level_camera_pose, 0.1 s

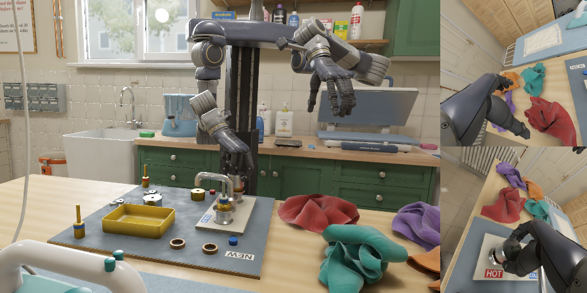R 55 248 874, 0 100 -1, 84 -1 -54, 46, tips 15 15 124, 24 76 126, 6 75 125, -10 40 62, -21 39 56. L 267 42 783, 0 100 0, -28 0 96, 96, tips 15 12 123, 21 -106 124, 4 -106 125, -13 -107 122, -28 -104 102. Base. Camera 352, 0 18 98, 100 -3 0
R514562468500600499584499446046t500500500i500500500m500500500r500500500l500500500 L567511446500600500472500596096t500500500i500500500m500500500r500500500l500500500 B500500500

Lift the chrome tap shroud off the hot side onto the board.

R514555469500600499584499446031t501514498i499491499m500493498r500500497l500500498 L567510446500600500472500596096
